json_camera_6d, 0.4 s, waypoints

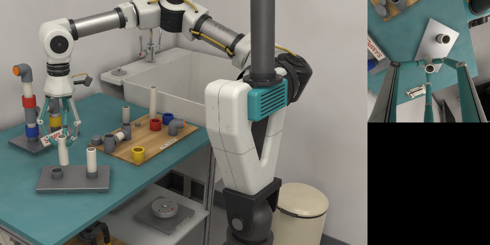R -344 53 1343, -5 91 41, -1 41 -91, 20, tips 0 -14 199, 15 8 199, -17 10 199. Base. Camera 759, 5 -90 -43
{"arm": {"position": [-0.344, 0.053, 1.343], "rotation": [0.999, 0.044, 0.014, -0.006, 0.406, -0.914], "gripper": 0.020, "thumb": [0.000, -0.014, 0.199], "index": [0.015, 0.008, 0.199], "middle": [-0.017, 0.010, 0.199]}, "base": [0.000, 0.000, 0.000]}

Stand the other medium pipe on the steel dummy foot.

{"arm": {"position": [-0.362, 0.063, 1.329], "rotation": [0.999, 0.052, 0.017, -0.005, 0.401, -0.916], "gripper": 0.005, "thumb": [0.000, -0.003, 0.195], "index": [-0.001, 0.000, 0.193], "middle": [0.001, 0.000, 0.193]}, "base": [0.000, 0.000, 0.000]}
